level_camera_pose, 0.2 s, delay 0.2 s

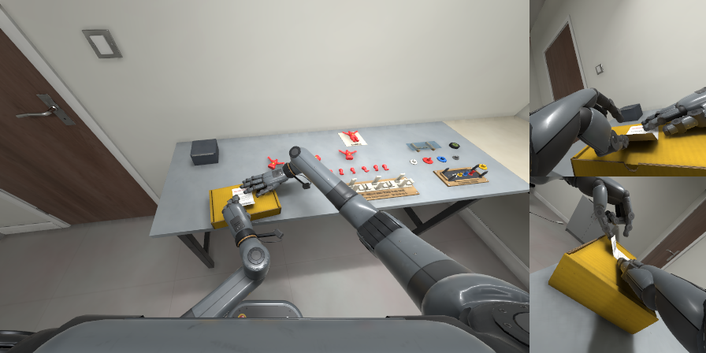R 6 638 444, -27 96 -2, -95 -27 -17, 33, tips 58 103 74, 34 147 91, 6 158 94, -22 145 96. L -93 552 334, -12 64 75, 57 67 -48, 12, tips 17 -27 124, 25 -66 125, 6 -44 75, -13 -40 66. Base. Head 0 50. Camera 646, 0 76 65, 100 0 0
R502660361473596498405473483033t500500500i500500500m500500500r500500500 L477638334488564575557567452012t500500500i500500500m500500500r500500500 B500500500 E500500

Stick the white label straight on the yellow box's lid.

R504664363481598497403481485018i498485516m500477522r500495505 L478638332487565575557567452012t500499499
